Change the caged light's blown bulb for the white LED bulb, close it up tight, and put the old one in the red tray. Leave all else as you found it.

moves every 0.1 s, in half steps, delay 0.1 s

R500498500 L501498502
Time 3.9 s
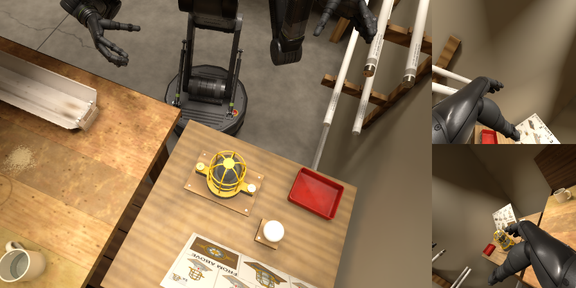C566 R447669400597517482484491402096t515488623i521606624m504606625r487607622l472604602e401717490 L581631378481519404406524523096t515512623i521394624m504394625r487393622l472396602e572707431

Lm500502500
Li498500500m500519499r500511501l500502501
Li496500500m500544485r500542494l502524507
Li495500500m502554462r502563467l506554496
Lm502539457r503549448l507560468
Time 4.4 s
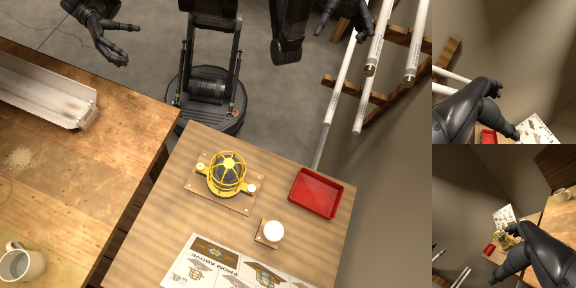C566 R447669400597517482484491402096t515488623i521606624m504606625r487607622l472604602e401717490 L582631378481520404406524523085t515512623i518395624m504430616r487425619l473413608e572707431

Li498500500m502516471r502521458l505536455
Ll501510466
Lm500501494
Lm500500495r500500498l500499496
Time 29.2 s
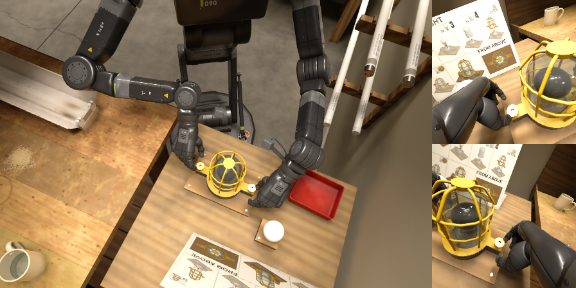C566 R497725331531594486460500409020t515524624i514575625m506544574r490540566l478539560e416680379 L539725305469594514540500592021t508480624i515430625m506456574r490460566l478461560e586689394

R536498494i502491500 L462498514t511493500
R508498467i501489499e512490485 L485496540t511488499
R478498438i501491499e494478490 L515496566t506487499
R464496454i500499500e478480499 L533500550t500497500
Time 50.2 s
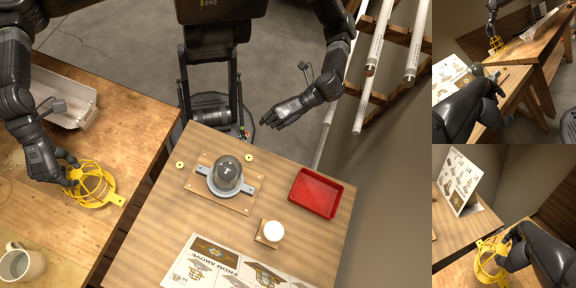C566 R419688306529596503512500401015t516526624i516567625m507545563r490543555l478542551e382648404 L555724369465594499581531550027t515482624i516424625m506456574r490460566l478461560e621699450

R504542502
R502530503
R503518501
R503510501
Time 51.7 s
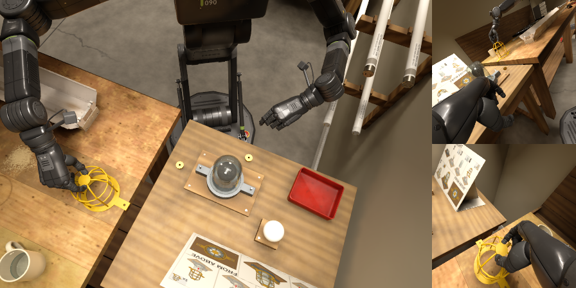C566 R420700306529596503512500401015t516526624i516567625m507545563r490543555l478542551e382650405 L555724369465594500581531550027t515482624i516424625m506456574r490460566l478461560e621699450

hold
hold
Rt500510498i501490498
Rt501500500i500499500
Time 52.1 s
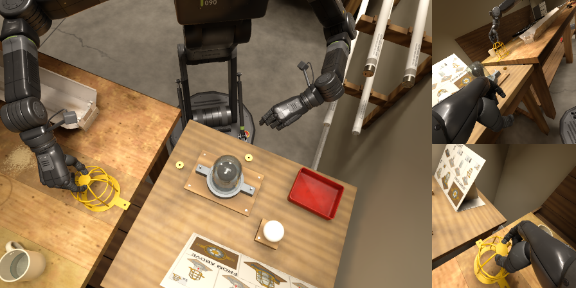C566 R420700306529596503512499401015t516526624i516567625m507545563r490543555l478542551e382650405 L555724369465594499581531550027t515482624i516424625m506456574r490460566l478461560e621699450

Rt500499500i500501500
Rt500499500i500501500
Rt500499500i500502500
Rt500498500i500502500
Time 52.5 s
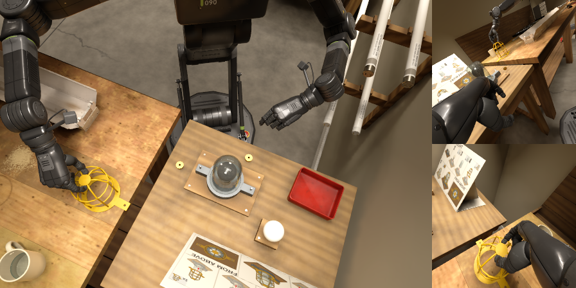C566 R420699306529596503512499401019t516524624i515569626m507545563r490543555l478542551e382650405 L555724369465594499581531550027t515482624i516424625m506456574r490460566l478461560e621699450

Rt500493500i500507500m500499504r500498504l501498502
Rt499494500m500498507l501498503
Rm500498507r500498507l500498505
Rm500500506l500499504
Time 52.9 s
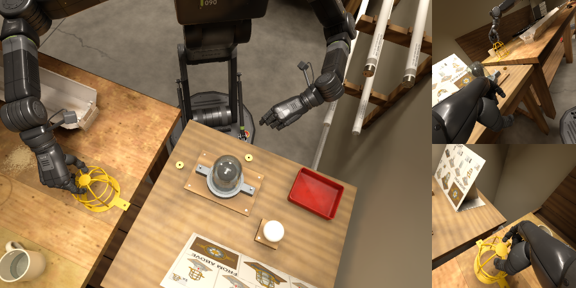C566 R420699306529596503512499401027t516518624i515575626m507543568r490541559l479540554e382650405 L555724369465594499581531550027t515482624i516424625m506456574r490460566l478461560e621699450

Rm500500505
Rr500500502l501500502
R503488501r500500502
R503466501r500500502l500500502
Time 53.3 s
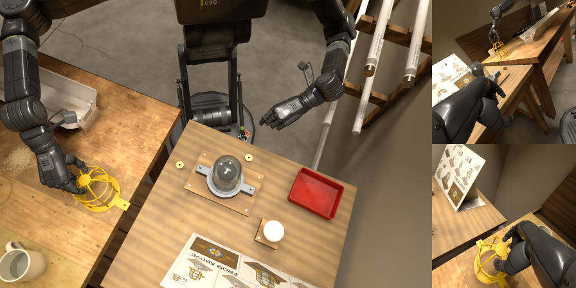C566 R420699306529596503512499401028t515517624i515576626m507543574r490541564l479539558e382650405 L555724369465594499581531550027t515482624i516424625m506456574r490460566l478461560e621699450

R511440503500498500500r500500502
R526424505500492500500l500500501
R556434507502484499500
R588466509503474498500
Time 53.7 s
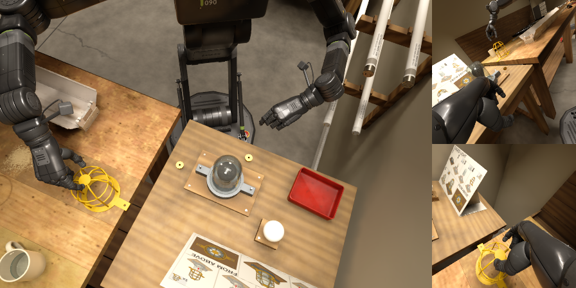C566 R423688307529596504515499401028t515517624i515576626m507543574r490541566l478539559e382649404 L555724369465594499581531550027t515482624i516424625m506456574r490460566l478461560e621699450

R611492511503466498500
R621502512502462496500
R621502512502462496500e533522451
R622500514502462496500e539518445
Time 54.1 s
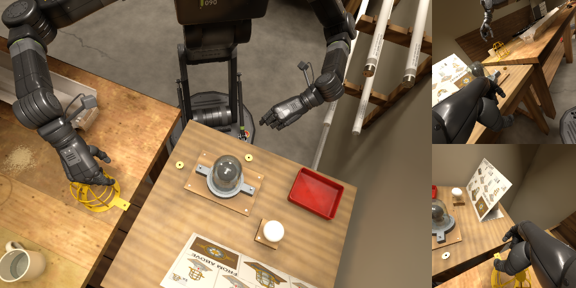C566 R443686309529595512536501407028t515517624i515576626m507543574r490541566l479539559e386652397 L555724369465594500581531550027t515482624i516424625m506456574r490460566l478461560e621699450

R619500513502464496500
R620500515502464496500
R619502513504464495500
R622500514502462496500
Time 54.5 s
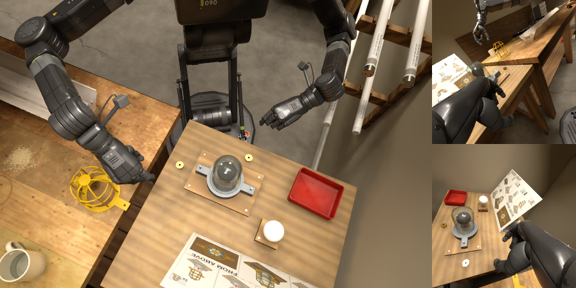C566 R466687312527594521558501419028t515517624i515576626m507543574r490541566l479539559e395656386 L556724369465594500581531550027t515482624i516424625m506456574r490460566l478461560e621700450

R622502514502464496500
R619502513502464496500
R620502515502464496500e582508442
R618502516502464496500
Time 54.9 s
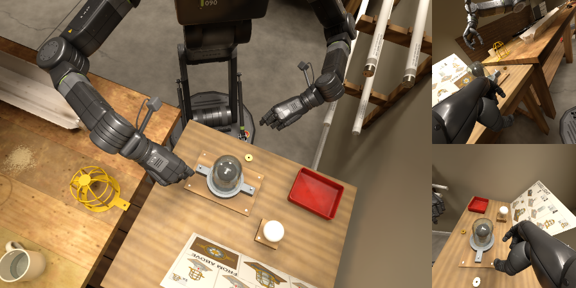C566 R490688315523593530577501436028t515517624i515576626m507543574r490541566l479539559e409660374 L556724369465594500581531550027t515482624i516424625m506456574r490460566l478461560e621700450

R615500515502464496500
R615502515502464496500
R595506512501472497500
R565520509502482499500
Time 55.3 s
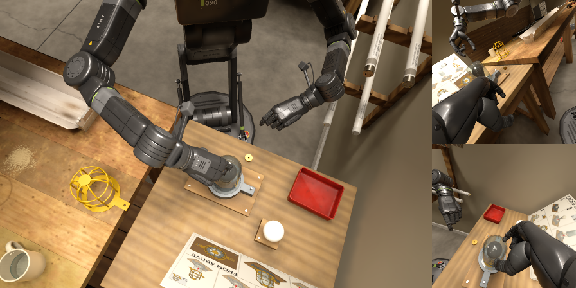C566 R512688318517592536590500457028t515517624i515576626m507543574r490541566l479539559e427661364 L556724369465594500581531550027t515482624i516424625m506456574r490460566l478461560e621700450

R529524505500490500500
R509516504
R499504503499500498500
hold
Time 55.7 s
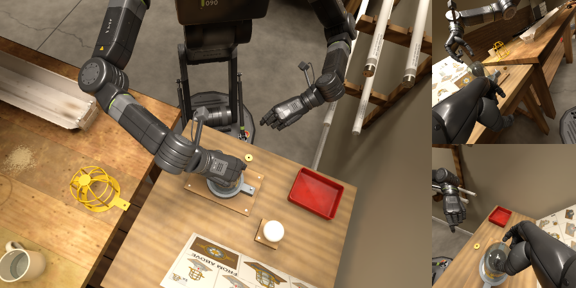C566 R519692318515591538593500463028t515517624i515576626m507543574r490541566l479539559e435663362 L556724369465594499581531550027t515482624i516424625m506456574r490460566l478461560e621700450

hold
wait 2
R497498502
R494498501
hold
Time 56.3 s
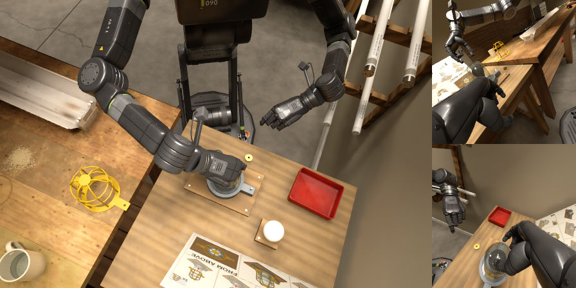C566 R519692318515591538593500462028t515517624i515576626m507543574r490541566l479539559e435663362 L556724369465594500581531550027t515482624i516424625m506456574r490460566l478461560e621700450

hold
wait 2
Rt500497501i501505501m499500505
Rt500488502i503514502m499505523
Rt500479500i505520500m498529543
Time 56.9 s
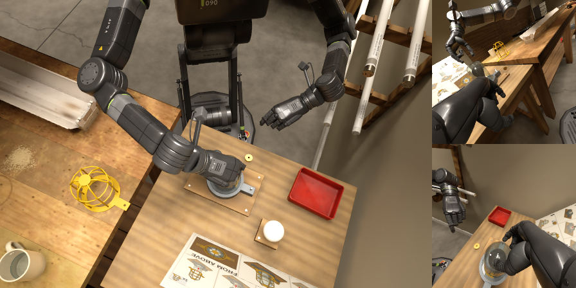C566 R518692318515591538593500462029t515516625i515577626m506543575r490541566l479539559e435663362 L556724369465594500581531550027t515482624i516424625m506456574r490460566l478461560e621700450

Rt500476497i506523497m498554542
Rt500483497i506516497m499553524
Rm503531505
Rm503514500
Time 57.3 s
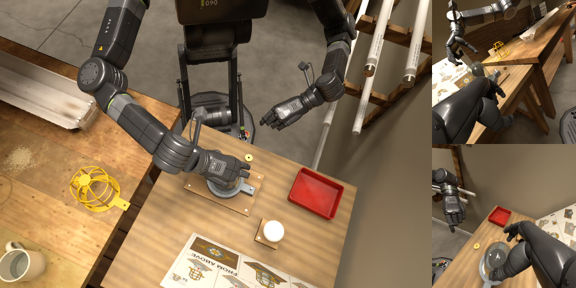C566 R518692318515591538593500462093t515491624i522604625m504592625r490541566l479539559e435663362 L556724369465594500581531550027t515482624i516424625m506456574r490460566l478461560e621700450

hold
R499500503
R499518503
R499540503
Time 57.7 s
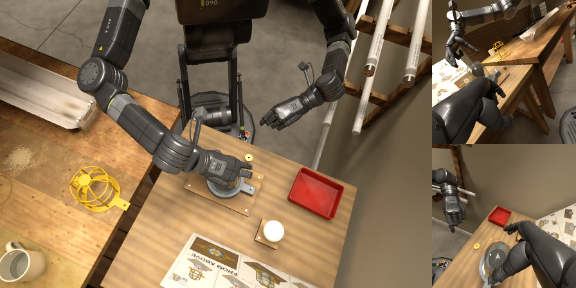C566 R518692318515591538593500462096t515488623i524606624m507606625r490541566l479539559e435663362 L556724369465594500581531550027t515482624i516424625m506456574r490460566l478461560e621700450

R498556501
R498558501
R499550503e501518506
R499538503e500512504
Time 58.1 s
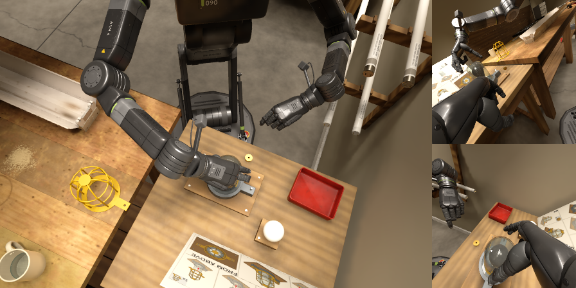C566 R518702318515591538593500462096t515488623i524606624m507606625r490541566l479539559e435668364 L556724369465594500581531550027t515482624i516424625m506456574r490460566l478461560e621700450

R498518501
hold
hold
Rt500502501i500497501m500497500
Rt500504501i500495501m500495500
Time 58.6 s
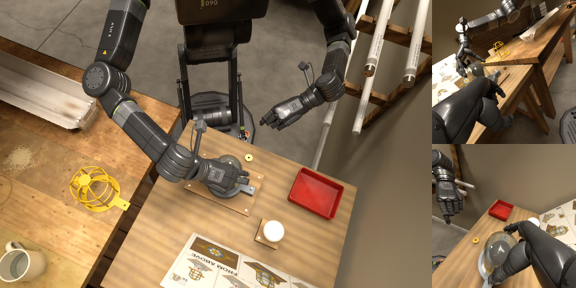C566 R518707318516591537593500462096t515488623i524606624m507606625r490541566l479539559e435669364 L556724369465594499581531550027t515482624i516424625m506456574r490460566l478461560e621700450

Rt500505501m500495500
Rt500507501i500494500m500495500
Ri500494500m500495500
Rt500501500i500495500m500495500
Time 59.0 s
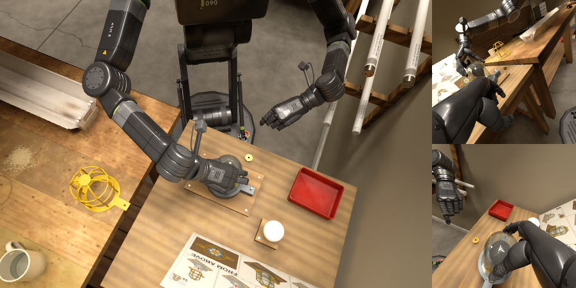C566 R518707318516591537593500462092t515493624i524600625m507600625r490541566l479539559e435669364 L556724369465594500581531550027t515482624i516424625m506456574r490460566l478461560e621700450

Rt500498500i500499500m500495500
Rt500501501i500497500m500498500
Rt500512503i499493501m500495500r500500498l500500498
Rt500520503i499489501m500491500r500500497l501500497
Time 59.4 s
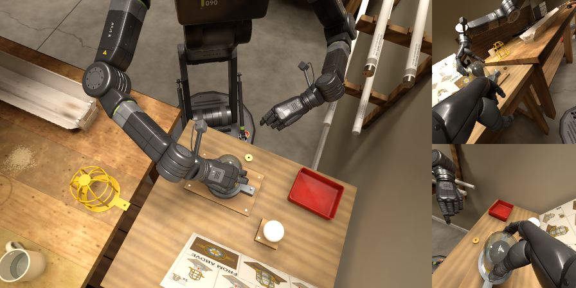C566 R518707318515591538593500462088t515493625i524596625m507595625r490541566l479539559e435669364 L556724369465594500581531550027t515482624i516424625m506456574r490460566l478461560e621700450

Rt500521502i499488501m499489500r500500497
Rt501520502i499487501m499488500r500500497l501501497
R499496503t501520501m500488499r500500497
R499482503r500500497l500501498
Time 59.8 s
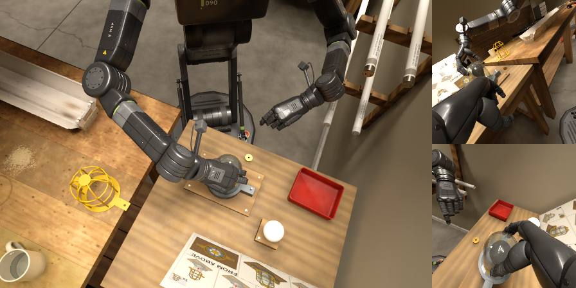C566 R518707318516591538593500462079t515499626i524593625m506593625r490540563l479539556e435669364 L556724369465594500581531550027t515482624i516424625m506456574r490460566l478461560e621700450

R499460503m500489499r500500497l500500498
R498426501
R498402501r500501497l500501498
R498384501
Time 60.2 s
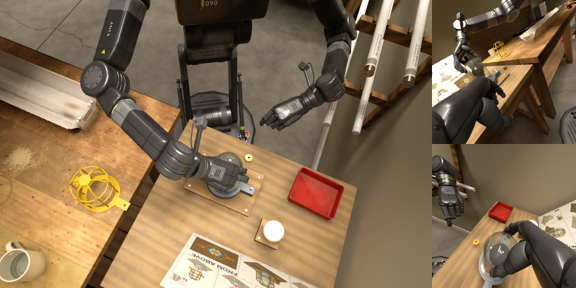C566 R518701318516591538593500462079t515499626i523593626m506593625r490540559l479540553e435667363 L556724369465594500581531550027t515482624i516424625m506456574r490460566l478461560e621700450

R494380499500502500500e498440482
R470400493500510500500r499501499l500501499
R439426481500520500500
R408462473500528500500
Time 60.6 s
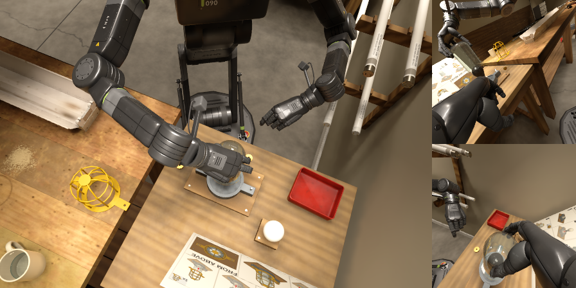C566 R517679318516591537592500460079t515499626i523593626m506593625r490542557l478541552e433657361 L556724369465594500581531550027t515482624i516424625m506456574r490460566l478461560e621700450

R389482465500534500500
R379494464500538500500
R378496463500538500500
R382498462500538500500e431492541
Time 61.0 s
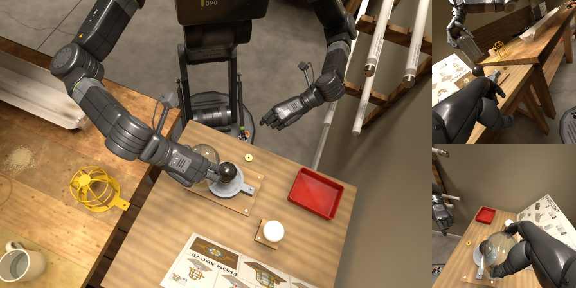C566 R497675311524591533581500441079t515499626i523593626m506593625r490542557l478542551e419655366 L556724369465594500581531550027t515482624i516424625m506456574r490460566l478461560e621700450

R389510465500536500500e438494541
R408538473500530500500
R431572479501522502500
R462602488501512502500
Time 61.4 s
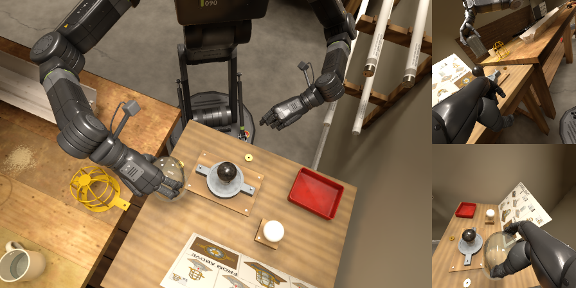C566 R476678304531591526564500424079t515499626i523592626m506592625r490542557l478542551e407655374 L556724369465594500581531550027t515482624i516424625m506456574r490460566l478461560e621700450

R486614497500506500500
R501614502
R502606503
R502584503e507530507
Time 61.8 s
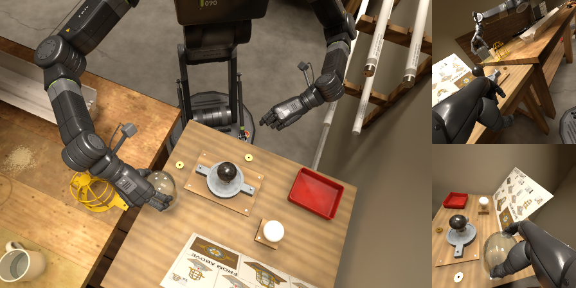C566 R471700302533591525560500420079t515499626i523592626m506592625r490542557l478542551e406664378 L556724369465594500581531550027t515482624i516424625m506456574r490460566l478461560e621700450

R499562503e507520503
R501538502e506512501
R499526503
R501510502
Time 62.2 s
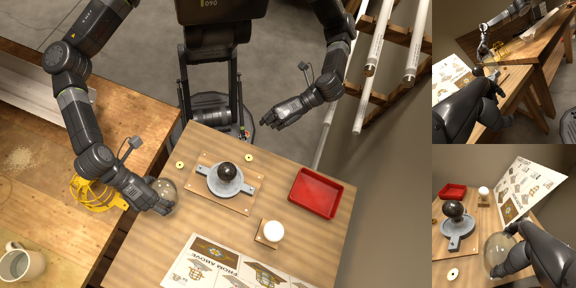C566 R471714302533591525560500420079t515499626i523592626m506592625r490542557l478542551e407669379 L556724369465594500581531550027t515482624i516424625m506456574r490460566l478461560e621700450

hold
hold
R501498502t502516502i499492501m500493500r500501499
Rt501505501i500497500m500497500
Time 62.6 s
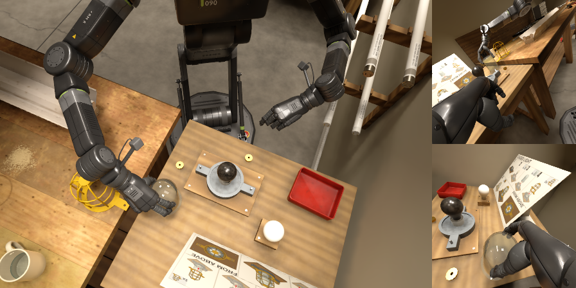C566 R471716302533591524560500420079t515498626i523592626m506592625r490542557l478542551e408669379 L556724369465594500581531550027t515482624i516424625m506456574r490460566l478461560e621700450

Rt500499500i500501500m500501500r500499500
Rr500499500
Rt500499500i500502500m500502500
R499498503t500499500i500502500m500503500
Rt500497499i500507500m500507500r500500502l500499501
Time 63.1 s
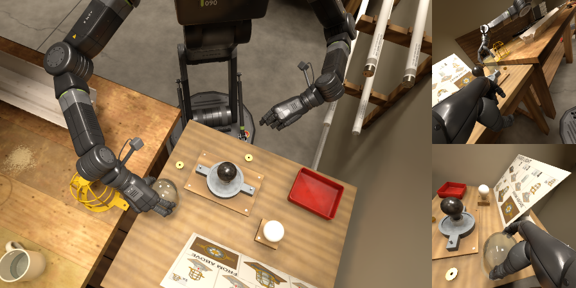C566 R471716302533591524560500420085t515494625i524594626m506594625r490542556l478542551e408669379 L556724369465594500581531550027t515482624i516424625m506456574r490460566l478461560e621700450

Rt500495499i500507500m500512500r500499504
Rt500495499i500508499m500509500l501498505
Rt501496499r500499506l501499503
Rl501498504
